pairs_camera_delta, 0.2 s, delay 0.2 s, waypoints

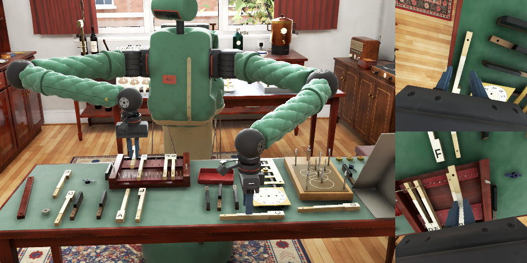R -233 84 1503, 1 94 34, -100 3 -4, 11. L 154 230 1258, 1 94 34, -2 -34 94, 40. Base. Camera 1490, -1 -94 -34

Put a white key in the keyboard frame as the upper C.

R: position x=+6 y=+15 z=+17 rotation rx=+0.2 ry=+0.0 rz=-0.1 grip=-11 | L: position x=+0 y=+0 z=+0 rotation rx=-0.3 ry=-0.7 rz=-0.4 | base forward=+0 left=-1 turn_left=+0.0
